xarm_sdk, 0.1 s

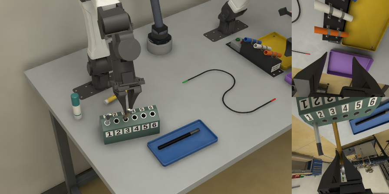R 366 -378 156, 53 -19 -82, 33 94 -1, 11. L 397 292 102, -9 -6 -99, 0 100 -6, 75. Camera 1081 -802 959, -61 42 -67, 57 82 -1
right.set_servo_cartesian([365.9, -378.1, 156.3, -179.3, 34.6, 161.2])
right.set_gripper_position(125)
left.set_servo_cartesian([397.5, 291.7, 101.9, -176.6, -4.9, 179.5])
left.set_gripper_position(850)

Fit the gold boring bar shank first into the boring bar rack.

right.set_servo_cartesian([364.1, -376.9, 155.1, -179.5, 34.9, 161.1])
right.set_gripper_position(12)
left.set_servo_cartesian([397.5, 291.6, 101.9, -176.6, -4.9, 179.4])
